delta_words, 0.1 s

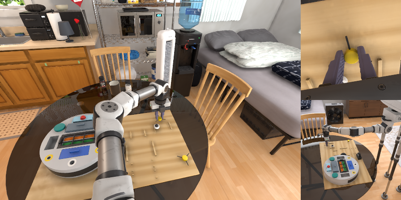R 56 616 621, 0 100 0, 96 0 28, 24. Base. Camera 656, 0 61 79, 100 0 0

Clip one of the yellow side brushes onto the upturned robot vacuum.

R left 21 up 21 near 17 tipaway 0 close 24 B500500500
